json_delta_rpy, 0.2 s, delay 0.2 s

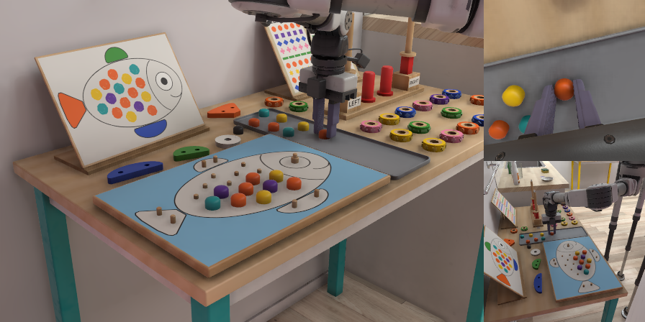R 602 -230 792, 0 0 -100, -94 34 0, 23. Base. Camera 254 837 1200, 41 -82 -40, -89 -45 -1

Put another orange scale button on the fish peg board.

{"arm": {"position": {"x": 1.9, "y": 13.6, "z": 20.9}, "grip": 0.00}}
